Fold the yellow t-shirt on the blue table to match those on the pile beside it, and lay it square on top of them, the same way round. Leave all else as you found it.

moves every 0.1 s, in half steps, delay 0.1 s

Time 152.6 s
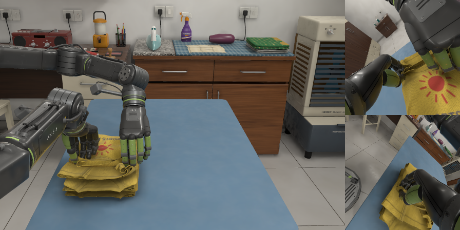C522 R440614449500600500497500600005t517543619i520563624m504565624r487567622l473568610e427571352 L474611451501600494491506599000t516452621i522440626m504442625r488447622l472445609e418566527

Rt499497501i500498500r500495500l500497500
R498500502t499500501i500498500l500497500
Rt499500500
R498502502t500508498i500495499m500497500
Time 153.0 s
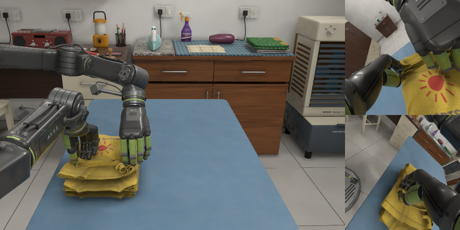C522 R440614449500600500497500600008t516539622i520561624m504563624r487562622l472563610e427571352 L474611451501600494491506599000t516452621i522440626m504442625r488447622l472445609e418566527

Rt501511496i500494498m500496499r500497499l500499500
R497502503t502519492i500490497m500494499l500499500
Ri500490497m500494498l500498500
R498500502t502520490i500488496m500493498r500497500
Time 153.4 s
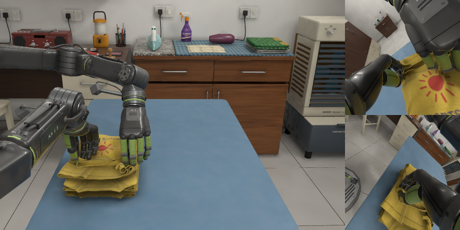C522 R440614450500600500497500600004t516541621i521559624m504561624r487561622l472562610e427571353 L474611451501600494491506599000t516452621i522440626m504442625r488447622l472445609e418566527

R498500502t502521490i499487496m501493498r500497500l500498500
R497502503t502522490i499487495r500497500
R497502503i499486495m501493498r500497500l500498500
R498502502t502523489i500485495r500497500
